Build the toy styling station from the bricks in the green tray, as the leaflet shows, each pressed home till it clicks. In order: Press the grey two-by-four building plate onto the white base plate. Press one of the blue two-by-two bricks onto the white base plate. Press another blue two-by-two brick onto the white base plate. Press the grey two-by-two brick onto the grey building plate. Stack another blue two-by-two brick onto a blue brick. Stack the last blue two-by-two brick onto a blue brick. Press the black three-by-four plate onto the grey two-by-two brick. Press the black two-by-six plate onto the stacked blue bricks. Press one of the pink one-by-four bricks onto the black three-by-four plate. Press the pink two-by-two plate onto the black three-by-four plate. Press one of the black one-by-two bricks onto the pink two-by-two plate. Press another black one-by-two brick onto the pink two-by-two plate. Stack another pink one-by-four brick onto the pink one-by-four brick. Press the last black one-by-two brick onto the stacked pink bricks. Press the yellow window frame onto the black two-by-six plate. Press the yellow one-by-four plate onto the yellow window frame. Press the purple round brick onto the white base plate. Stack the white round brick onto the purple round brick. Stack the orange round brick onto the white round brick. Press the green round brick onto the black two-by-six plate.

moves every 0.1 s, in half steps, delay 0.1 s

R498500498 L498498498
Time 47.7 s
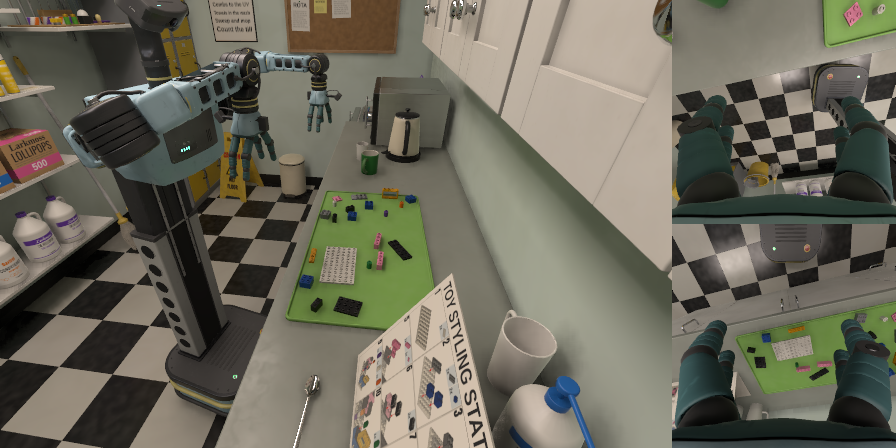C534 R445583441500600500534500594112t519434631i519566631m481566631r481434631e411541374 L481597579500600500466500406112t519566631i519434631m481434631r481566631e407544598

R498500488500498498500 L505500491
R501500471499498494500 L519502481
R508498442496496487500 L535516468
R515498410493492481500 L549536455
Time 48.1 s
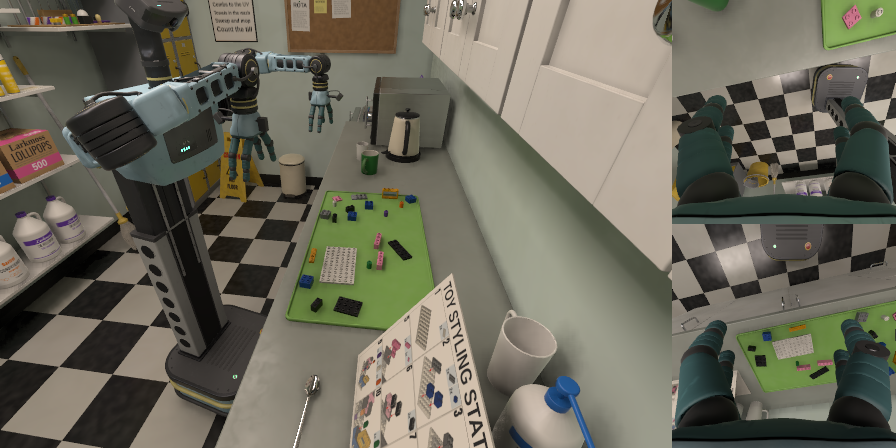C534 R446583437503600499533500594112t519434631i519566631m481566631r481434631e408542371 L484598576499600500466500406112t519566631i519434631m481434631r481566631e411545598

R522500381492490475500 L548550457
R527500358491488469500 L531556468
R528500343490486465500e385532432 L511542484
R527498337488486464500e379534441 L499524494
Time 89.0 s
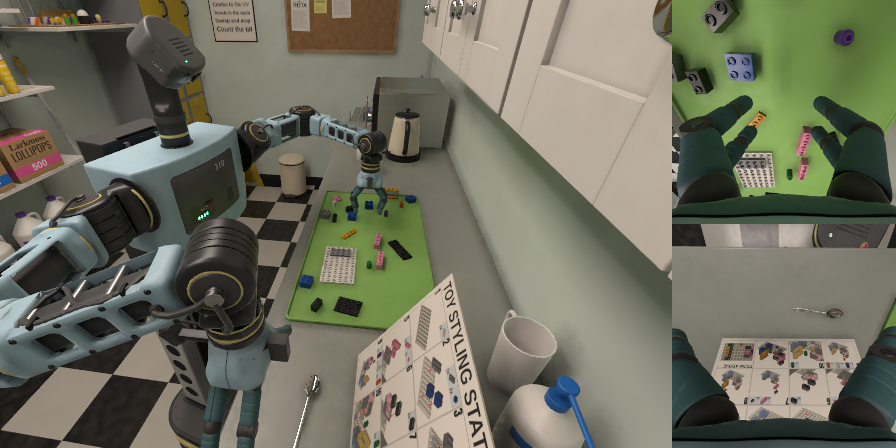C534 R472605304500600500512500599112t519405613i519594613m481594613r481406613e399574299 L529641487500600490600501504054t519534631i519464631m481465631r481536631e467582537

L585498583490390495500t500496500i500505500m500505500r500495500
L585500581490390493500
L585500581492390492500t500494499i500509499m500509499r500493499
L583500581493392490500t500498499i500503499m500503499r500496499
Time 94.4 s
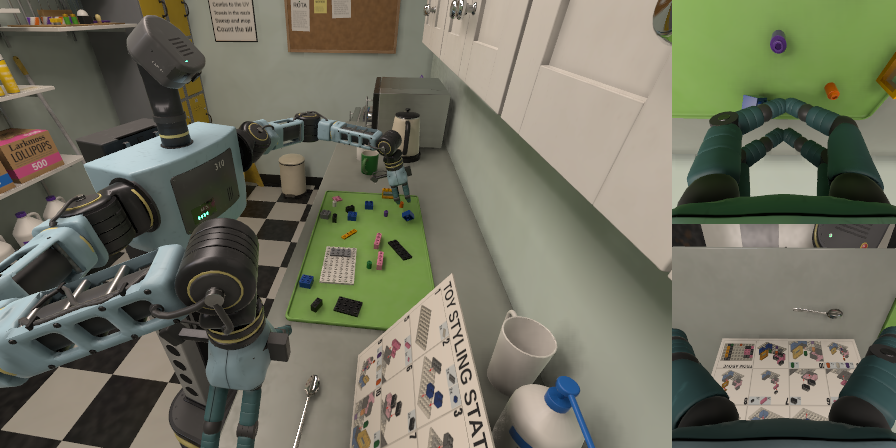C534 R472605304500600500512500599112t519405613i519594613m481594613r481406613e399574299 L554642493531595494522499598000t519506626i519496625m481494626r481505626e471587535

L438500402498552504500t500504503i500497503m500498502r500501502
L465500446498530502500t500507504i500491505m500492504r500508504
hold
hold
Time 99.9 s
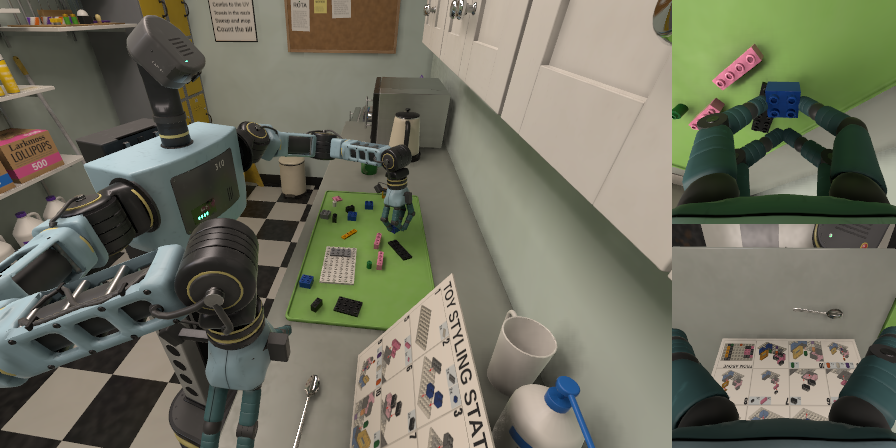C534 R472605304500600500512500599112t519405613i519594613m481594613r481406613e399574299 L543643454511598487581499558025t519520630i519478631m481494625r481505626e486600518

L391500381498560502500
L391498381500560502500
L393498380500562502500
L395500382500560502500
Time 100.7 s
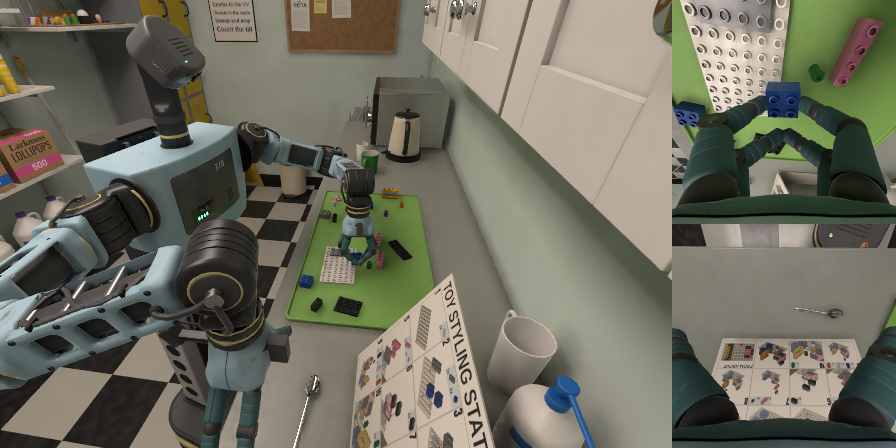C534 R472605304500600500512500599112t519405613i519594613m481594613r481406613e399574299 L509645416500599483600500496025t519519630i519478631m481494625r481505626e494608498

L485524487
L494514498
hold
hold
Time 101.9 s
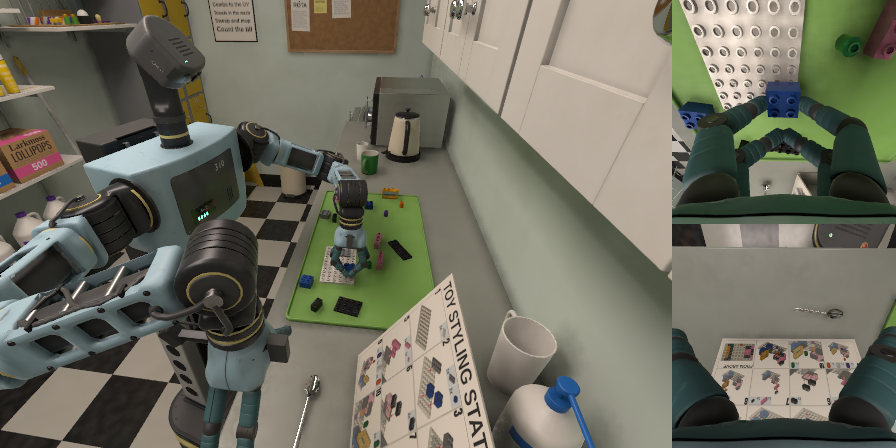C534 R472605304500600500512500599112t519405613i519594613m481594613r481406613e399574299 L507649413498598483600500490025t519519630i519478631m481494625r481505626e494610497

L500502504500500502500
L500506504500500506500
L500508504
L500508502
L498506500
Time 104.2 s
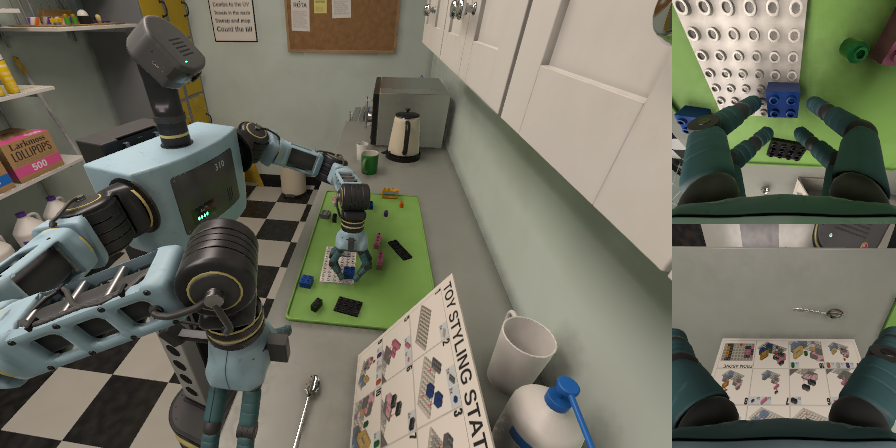C534 R472605304500600500512500599112t519405613i519594613m481594613r481406613e399574299 L507649414495598482599503490046t518531631i519469631m481477630r481523630e494610497

L518456599500544500500i500501500r500505501
L526474644500562500500i500501500m500498501
L528488666500572500500
L530496674500576498500m500499500
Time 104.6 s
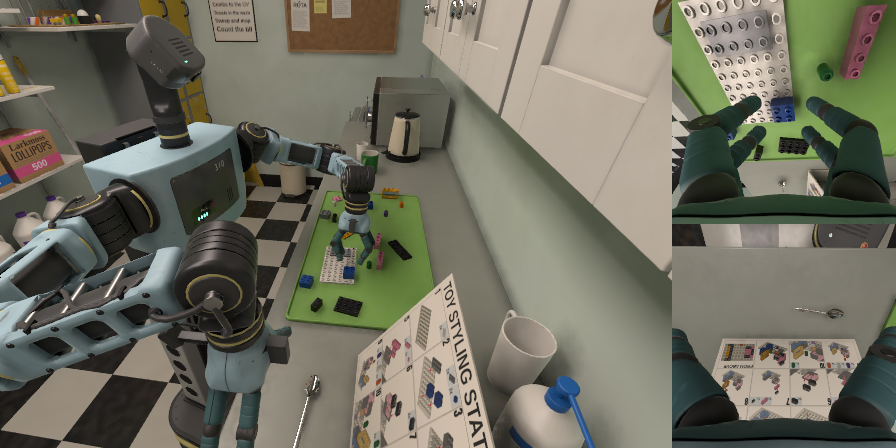C534 R472605304500600500512500599112t519405613i519594613m481594613r481406613e399574299 L509643426492598484596502471044t518530631i519470631m481472631r481529631e491605507

L530500676500576498500m500499500
L530498674500576498500
L530500676500576500500
L530498676500578500500
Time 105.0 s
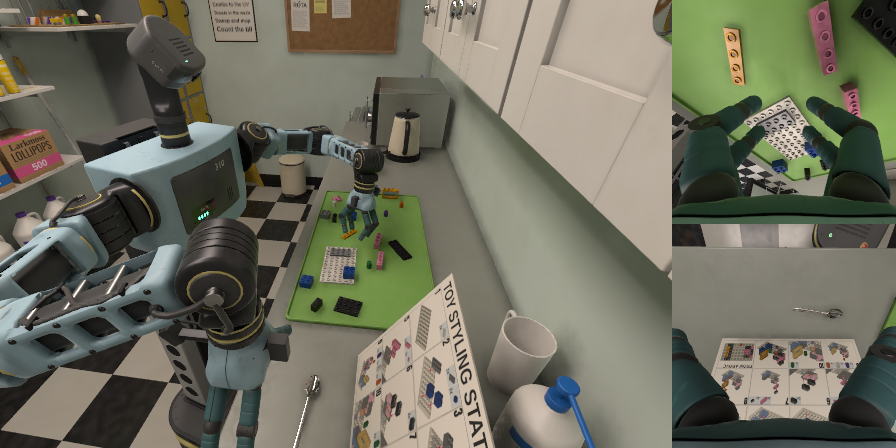C534 R472605304500600500512500599112t519405613i519594613m481594613r481406613e399574299 L515642459487598488570501429044t518530631i519470631m481471631r481529631e477592530

L530500676500578500500
L530498674500576498500
L528498672502576498500
L526498664502572498500
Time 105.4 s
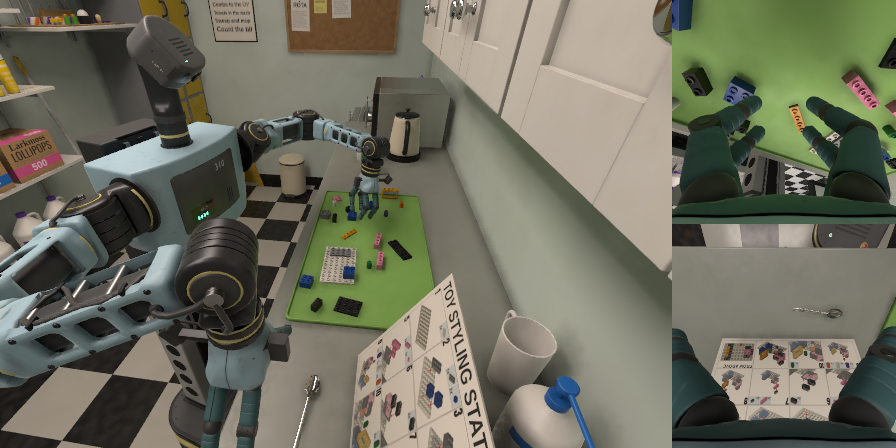C534 R472605304500600500512500599112t519405613i519594613m481594613r481406613e399574299 L520642488483598494532499405044t518530631i519470631m481471631r481529631e467582537

L523500648502564498500
L517506613500550498500
L511512579502534500500
L506512542502520500500
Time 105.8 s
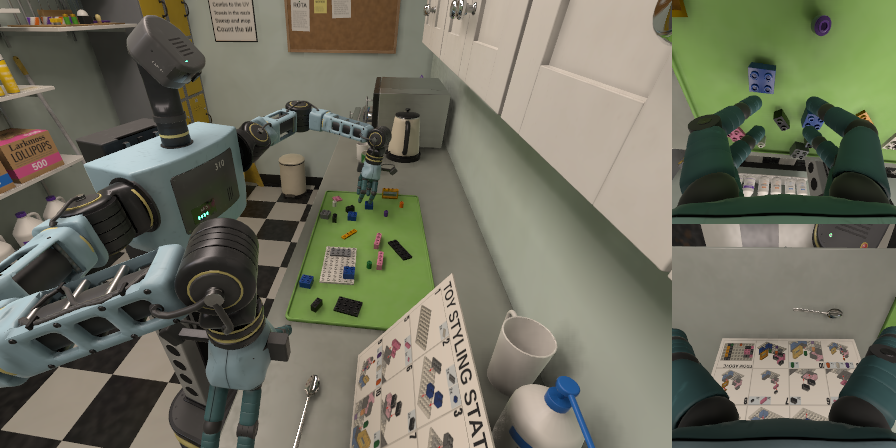C534 R472605304500600500512500599112t519405613i519594613m481594613r481406613e399574299 L524643512483598499497499400044t518530631i519470631m481471631r481529631e463578539

hold
L500502506
hold
hold
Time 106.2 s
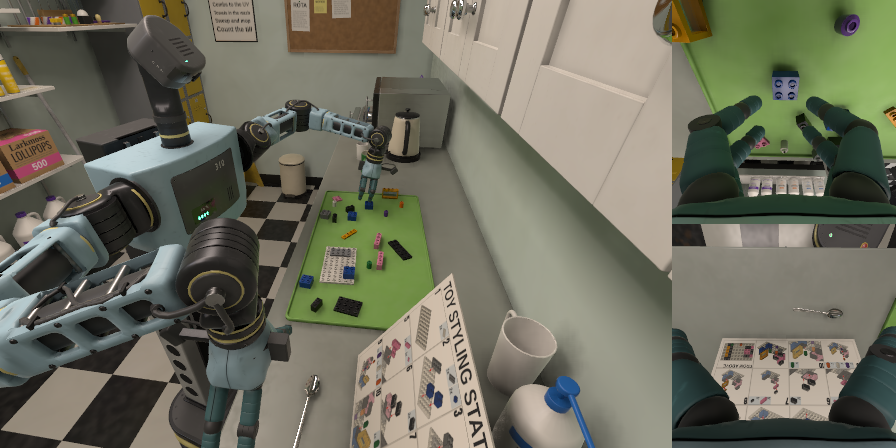C534 R472605304500600500512500599112t519405613i519594613m481594613r481406613e399574299 L525644516482598501491500400044t518530631i519470631m481471631r481529631e463578539

hold
hold
hold
L496498496
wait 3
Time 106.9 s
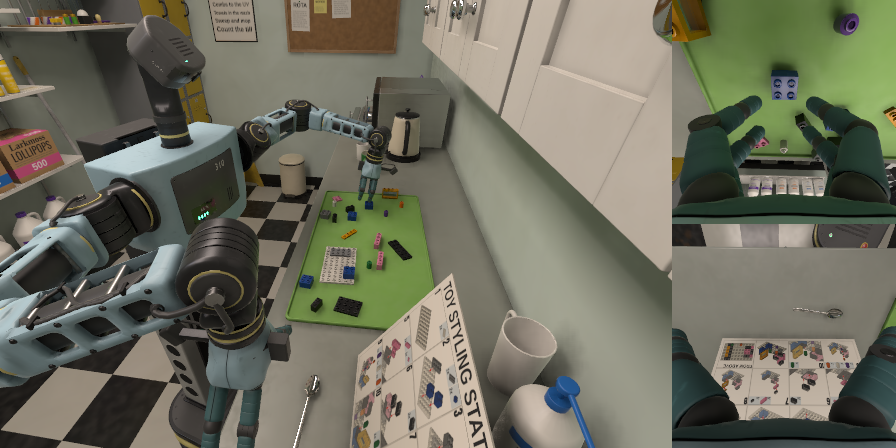C534 R472605304500600500512500599112t519405613i519594613m481594613r481406613e399574299 L525644515482598501491500400044t518530631i519470631m481471631r481529631e463578539

hold
L496508500
L496518500
L494532500
L496538502
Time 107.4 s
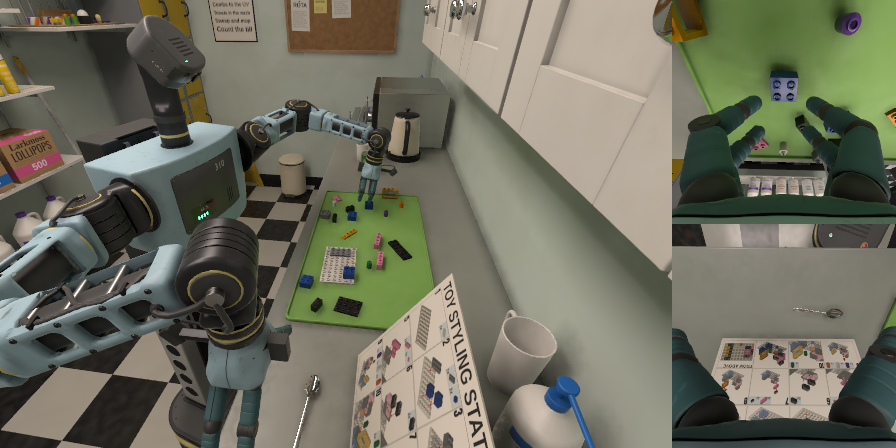C534 R472605304500600500512500599112t519405613i519594613m481594613r481406613e399574299 L525646515482598501491500400044t518530631i519470631m481471631r481529631e463578539

L496538500
L498530500
L498518500
hold
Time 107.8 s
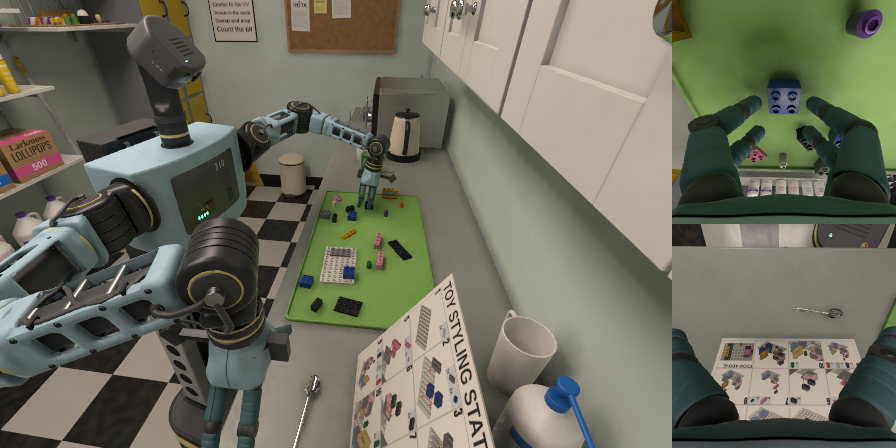C534 R472605304500600500512500599112t519405613i519594613m481594613r481406613e399574299 L525652515482598501491500400044t518530631i519470631m481471631r481529631e464580539

hold
hold
Lt500494500i500506500m500506500r500494500
Lt500488500i500512500m500512500r500488500
Li500512500m500512500r500488500
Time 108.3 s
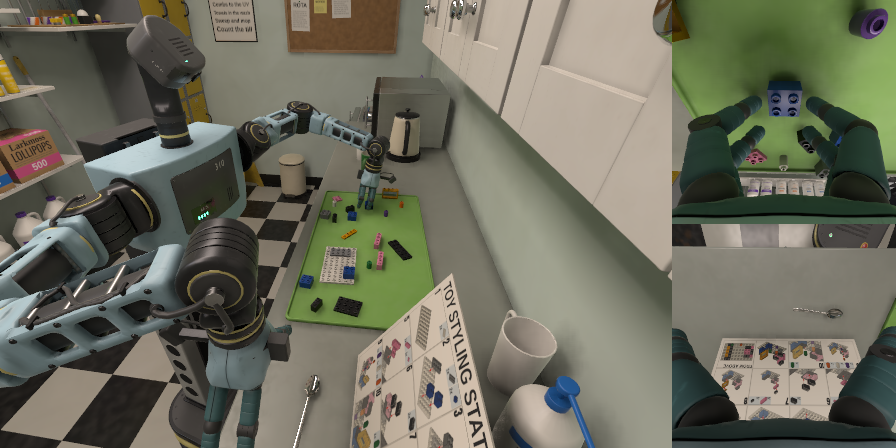C534 R472605304500600500512500599112t519405613i519594613m481594613r481406613e399574299 L525653515482598501491500400039t518527631i519472631m481473631r481527631e464580539

Lt500489500i500512500m500511500r500489500
Lt500496499i500509497m500507498r500493498
Lt500489495i500521491m500516493r500484492
L496498500t500481490i500532483m500524486r500475485
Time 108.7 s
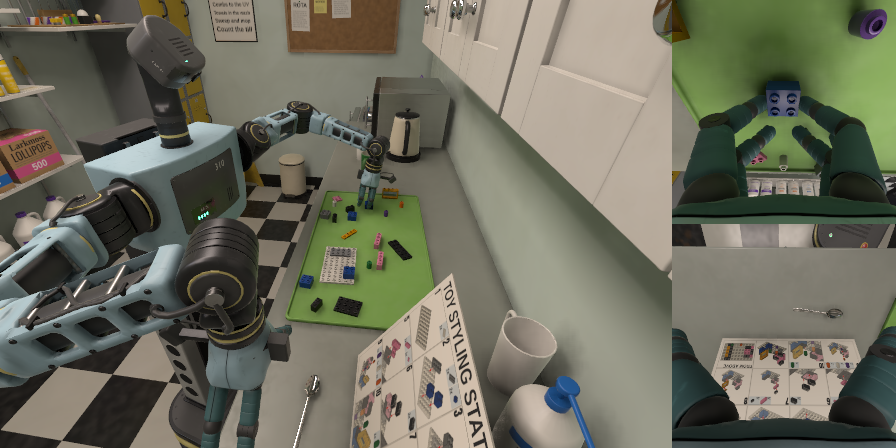C534 R472605304500600500512500599112t519405613i519594613m481594613r481406613e399574299 L525653515482598501491500400027t518521632i519477632m481485630r481515631e464580539

L496482496500502500500i500531485m500521488r500479488
L493466486500508500500t500477491i500533484m500516491r500483491
L483452455500522498500r500485492
L469452418500540500500
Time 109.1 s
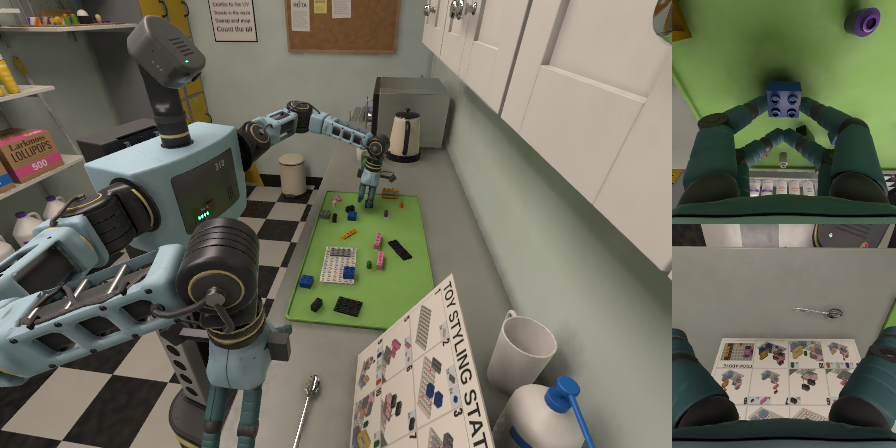C534 R472605304500600500512500599112t519405613i519594613m481594613r481406613e399574299 L524650515483598502490500401025t518520630i519479631m481494625r481505625e463579539

L455462379500558500500
L444476354500570500500
L439490342500578500500
L437496338498580502500e565566458
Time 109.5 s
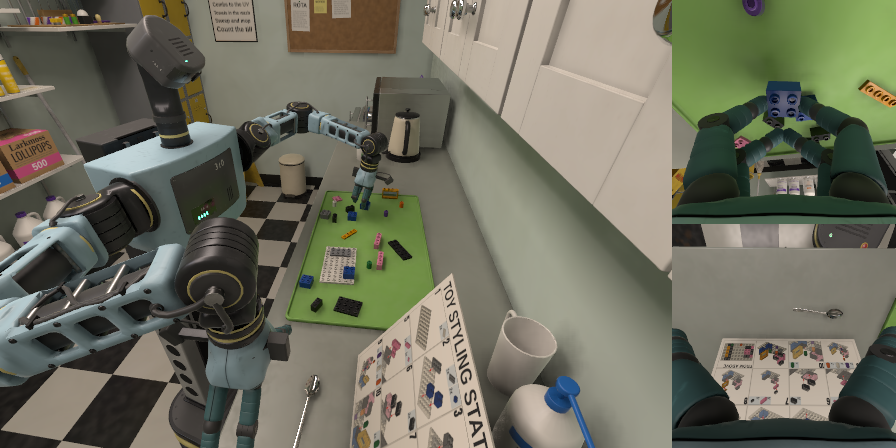C534 R472605304500600500512500599112t519405613i519594613m481594613r481406613e399574299 L518644498485599507462501407025t518520630i519479631m481494626r481505626e465581538

L437498336498580502500e578574440
L439498336498580502500
L438498336498580500500
L438498336498580500500e593552385
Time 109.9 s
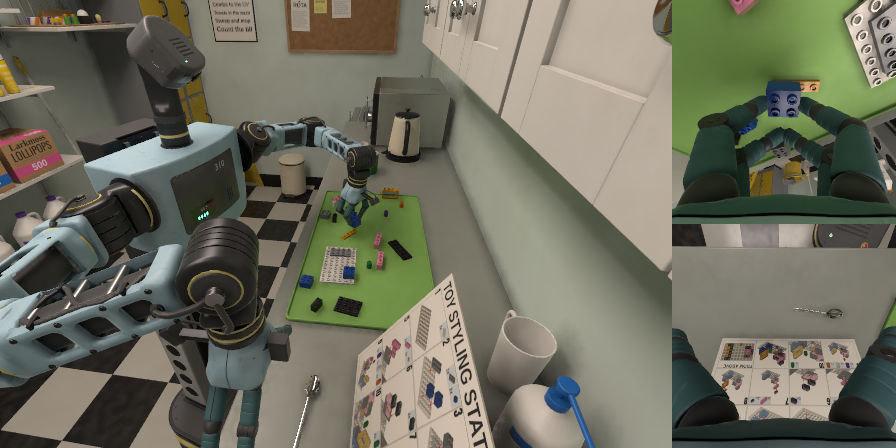C534 R472605304500600500512500599112t519405613i519594613m481594613r481406613e399574299 L507643467490598514421500439025t518520630i519479631m481494626r481505626e481596525

L438498336498580500500e594518371
L439500340500580500500e590486361
L443504352500574502500e578464362
L447510371498566502500e558460371
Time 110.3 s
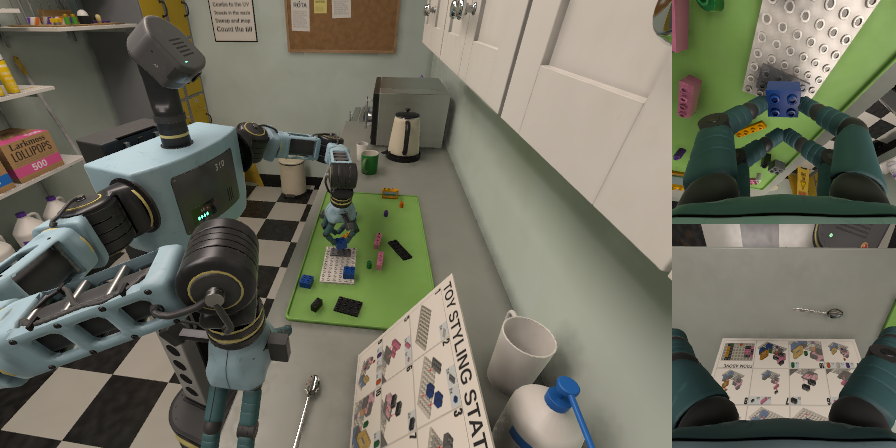C534 R472605304500600500512500599112t519405613i519594613m481594613r481406613e399574299 L498643442496598517403500476025t518520630i519479631m481494626r481505626e493598509

L461522408498546502500e535472408
L477530447496528500500
L489526479
L496514496
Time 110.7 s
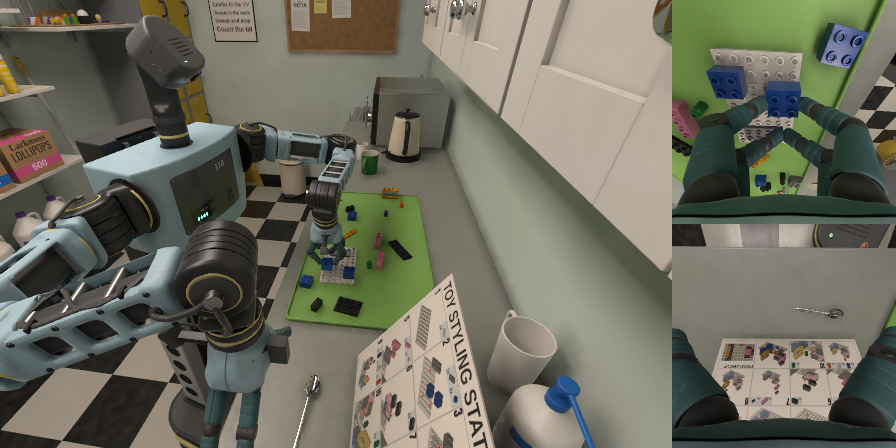C534 R472605303500600500512500599112t519405613i519594613m481594613r481406613e399574299 L491647424502598518400500509025t518520630i519479631m481494626r481505626e501594490

hold
Lt500479492i500534483r500485492
hold
hold
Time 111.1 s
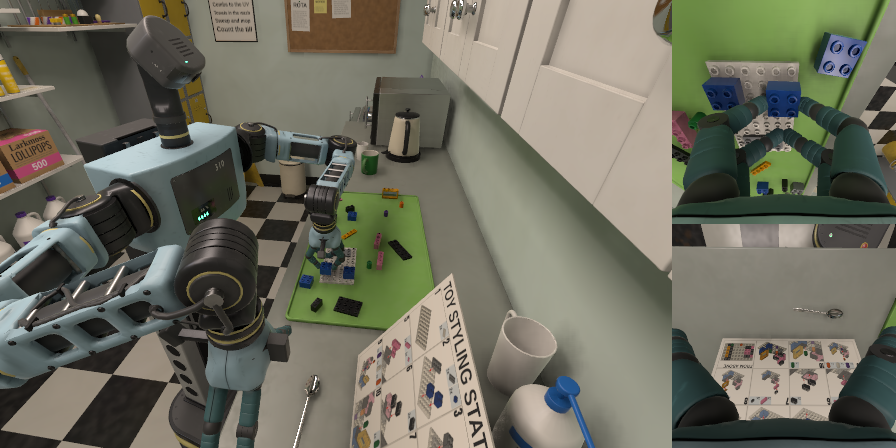C534 R472605304500600500512500599112t519405613i519594613m481594613r481406613e399574299 L491648423502599517400500509025t518520630i519479631m481494626r481505626e500594490

hold
hold
L500500506
hold
hold
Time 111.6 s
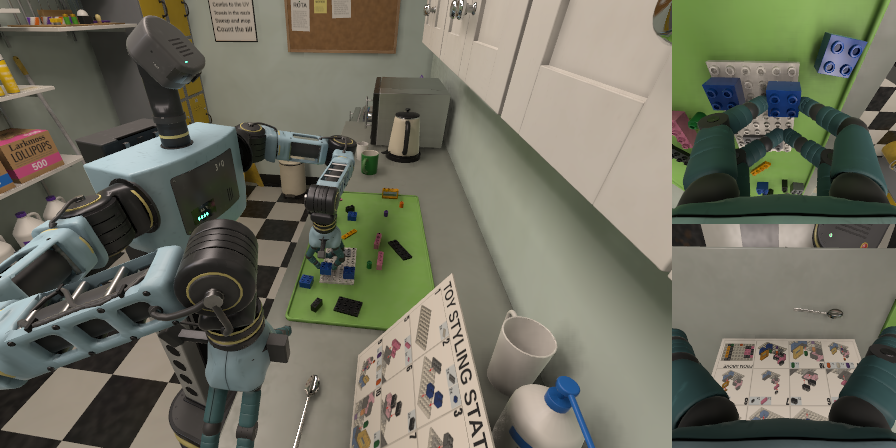C534 R472605304500600500512500599112t519405613i519594613m481594613r481406613e399574299 L491648423502599517400500509025t518520630i519479631m481494626r481505626e500594490

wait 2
L498504502
L498508502500500498500
L498510502
L498508504500500498500
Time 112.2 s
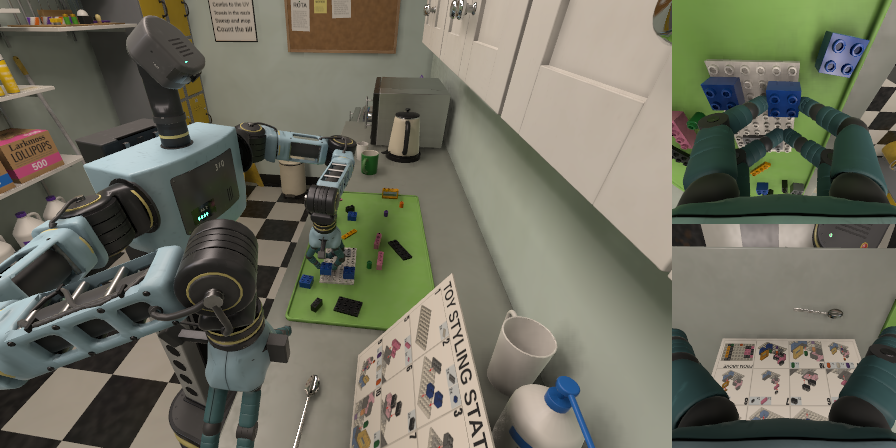C534 R472605304500600500512500599112t519405613i519594613m481594613r481406613e399574299 L491649424502599517400500509025t518520630i519479631m481494626r481505626e500594490

L498506504
L498506506
L498508504
L498510504
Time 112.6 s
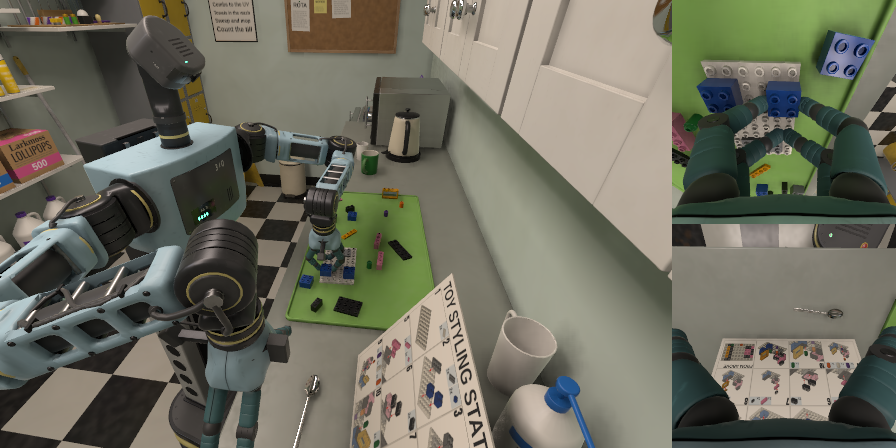C534 R472605304500600500512500599112t519405613i519594613m481594613r481406613e399574299 L491650424503599517400501509025t518520630i519479631m481494626r481505626e500595491

L498514504
L498516504
L500516504
hold
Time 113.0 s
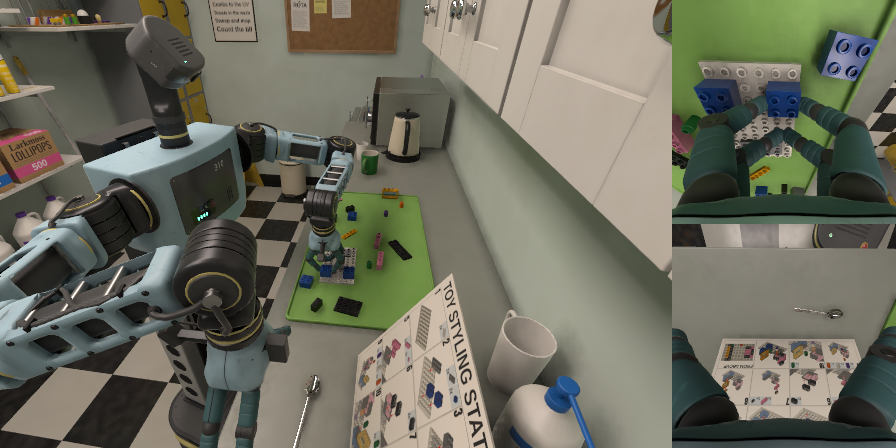C534 R472605304500600500512500599112t519405613i519594613m481594613r481406613e399574299 L491652424503599516400502509025t518520630i519479631m481494626r481505626e500595491

hold
L500506504t501484495i500527489m500512494r500488494
L500502504t500495498i500510497m500504498r500496498
L500500504t500501500i500499500m500499500r500501500
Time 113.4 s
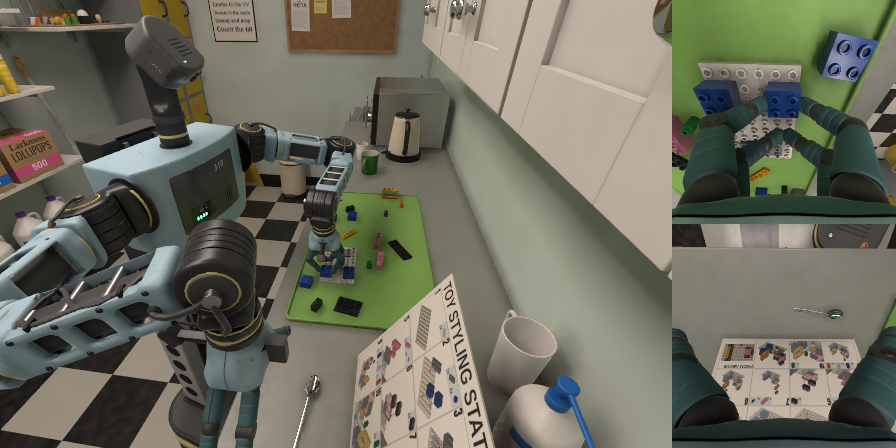C534 R472605304500600500512500599112t519405613i519594613m481594613r481406613e399574299 L491652424503599516400501509025t518520630i519479631m481494626r481505626e500595491

L498498502t500503500i500497500m500497500r500503500
Lt500504500i500495500m500495500r500505500
L498492502t500510501i500491500m500484503r500517503
L498474504m500483504r500519504
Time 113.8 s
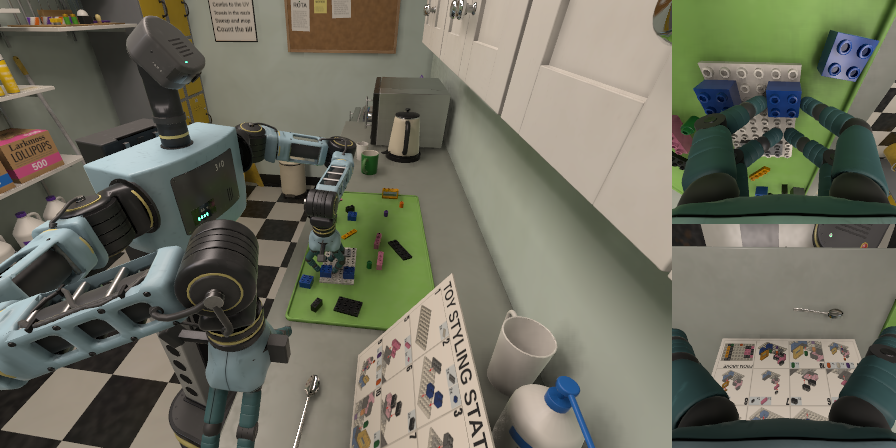C534 R472605304500600500512500599112t519405613i519594613m481594613r481406613e399574299 L491651424503599517400501509036t518525630i519474631m481488627r481511627e500595491

L498456508500496500500t500504501i500496500m500484504r500517504
L496448540502482500500m500490502r500511502e498464534
L493454578504462500500i500501500m500494501r500506501e488454569
L489470616506442500500
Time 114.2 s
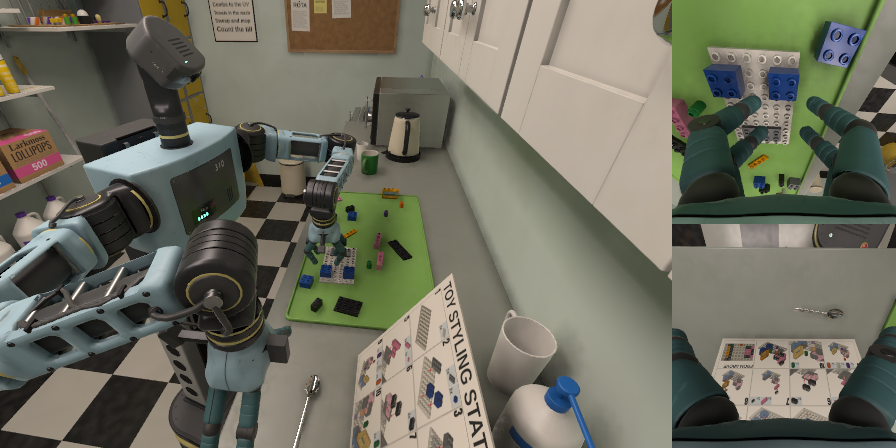C534 R472605304500600500512500599112t519405613i519594613m481594613r481406613e399574299 L491644429502598517400501501044t518530631i519470631m481473631r481527631e500590496

L488486642508430502500
L487494653510422505500
L485498657510420507500m500499500
L485500657510420507500
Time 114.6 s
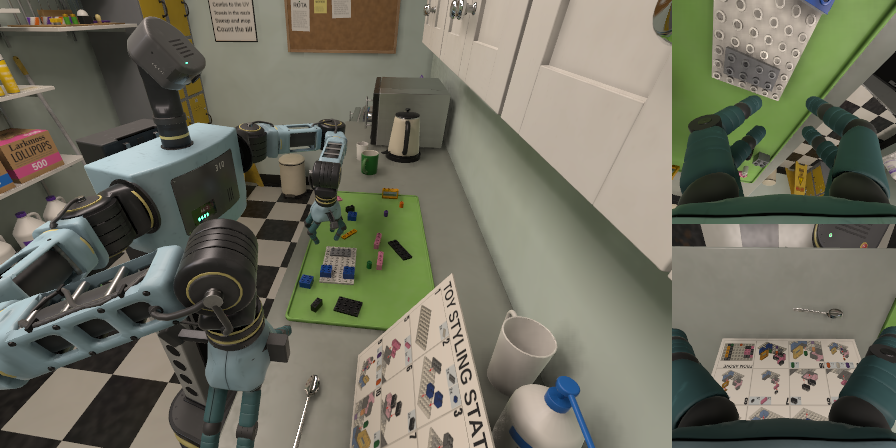C534 R472605304500600500512500599112t519405613i519594613m481594613r481406613e399574299 L489642450494598519406501465044t518530631i519470631m481471631r481529631e493587513

L485500657510420507500
L485500659510420509500
L485500657508420508500
L485500645506428508500
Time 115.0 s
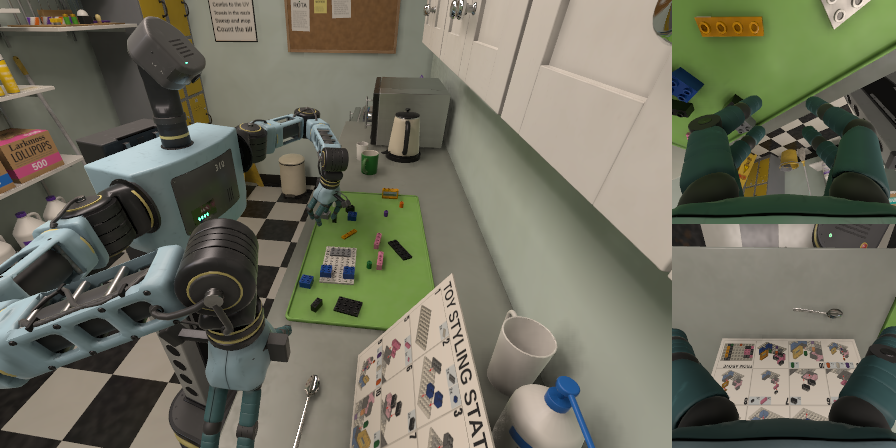C534 R472605304500600500512500599112t519405613i519594613m481594613r481406613e399574299 L486642479479596516437499423043t518530631i519470631m481471631r481529631e464582539

L487502627506436506500
L488506595506452504500
L492510566504466504500
L496510536
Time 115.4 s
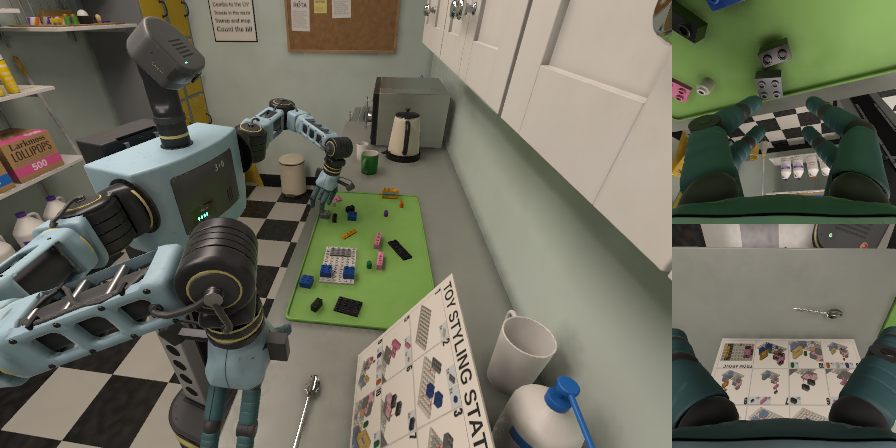C534 R472605304500600500512500599112t519405613i519594613m481594613r481406613e399574299 L484643497472595510464499407043t518530631i519470631m481471631r481529631e446578544

hold
L498502506502498500500
hold
hold
hold
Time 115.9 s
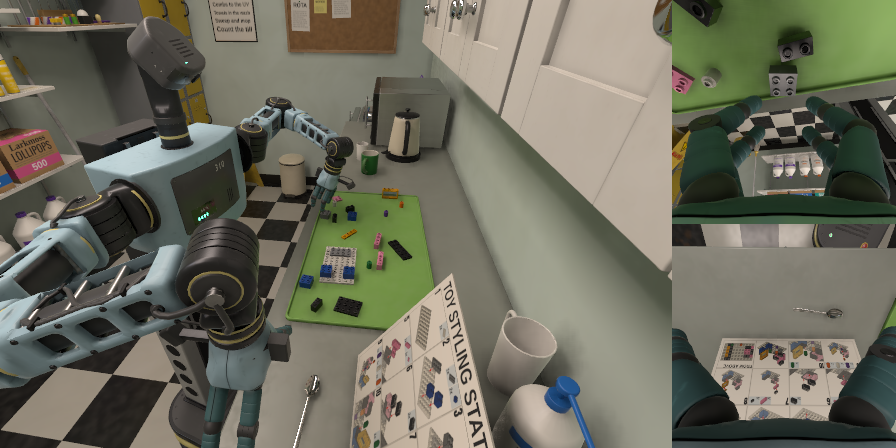C534 R472605304500600500512500599112t519405613i519594613m481594613r481406613e399574299 L484644499470595510467500406043t518530631i519470631m481471631r481529631e445577545

hold
hold
L498498498
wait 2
L498500500
hold
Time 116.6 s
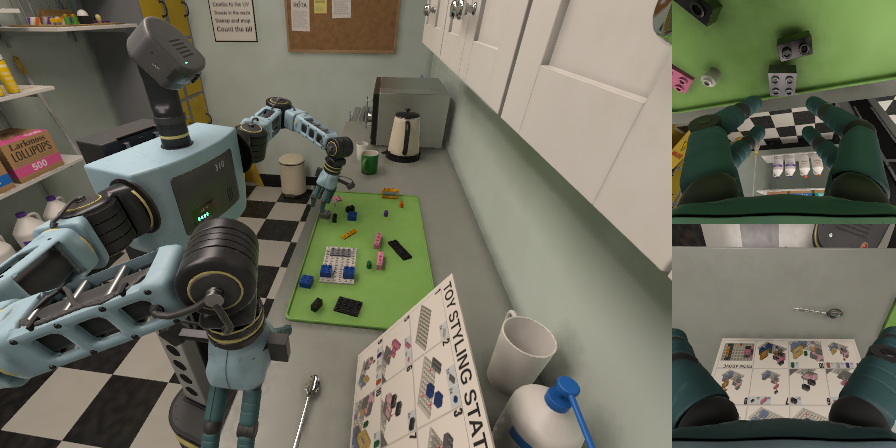C534 R472605304500600500512500599112t519405613i519594613m481594613r481406613e399574299 L484644499470595510467500406043t518530631i519470631m481471631r481529631e445577545

hold
L498508502
L496518504
L496530504500498498500
L498538504
L498538502
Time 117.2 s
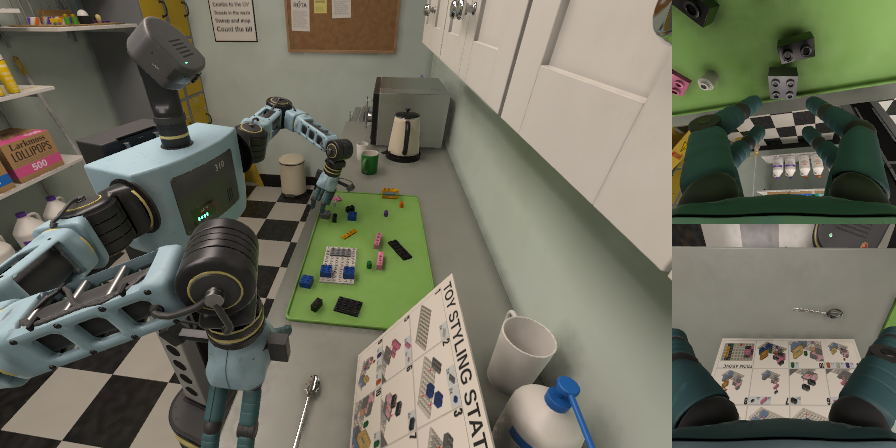C534 R472605304500600500512500599112t519405613i519594613m481594613r481406613e399574299 L484646499471595510467500406043t518530631i519470631m481471631r481529631e445577545

L498532502
hold
L498508500
hold
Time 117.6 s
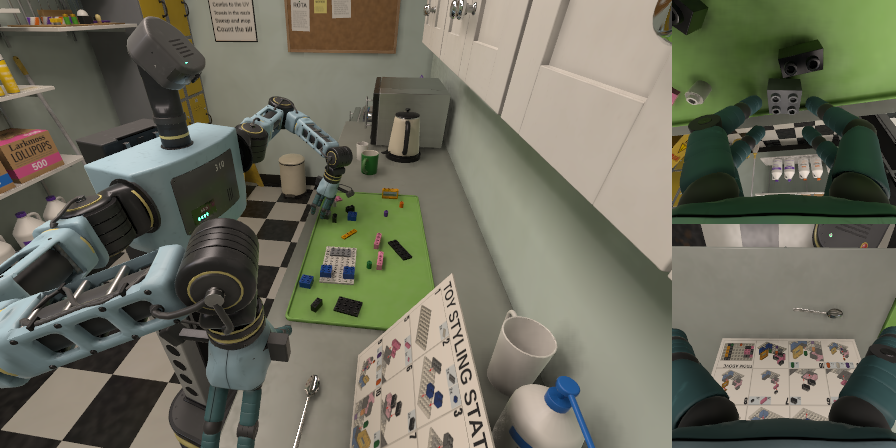C534 R472605304500600500512500599112t519405613i519594613m481594613r481406613e399574299 L484652499471595510468500405043t518530631i519470631m481471631r481529631e447577544

hold
hold
Lt500488499i500512499m500512500r500489500
hold
Lt500487500i500513500m500512500r500489500
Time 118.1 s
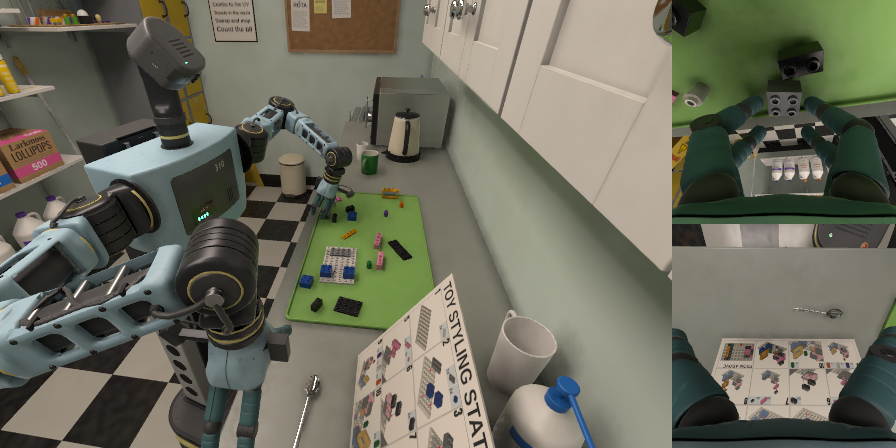C534 R472605304500600500512500599112t519405613i519594613m481594613r481406613e399574299 L484652499471595510468500405029t518522631i519477631m481478631r481522631e447577544

Lt500499499i500503499m500502499r500498499
Lt500492497i500515495m500511496r500489496
Lt500484493i500527488m500521490r500479490
Lt500480491i500531485m500526487r500474487
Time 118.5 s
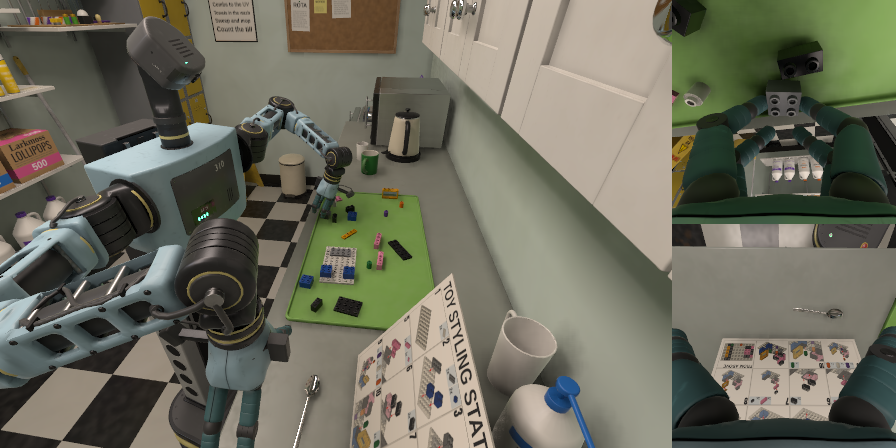C534 R472605304500600500512500599112t519405613i519594613m481594613r481406613e399574299 L484652499471595510468500405027t518521631i519478631m481485629r481515629e447577544

Lm500518490r500482490
L498490500t501478491i500533484m500515492r500485492
L498476500
L501456488
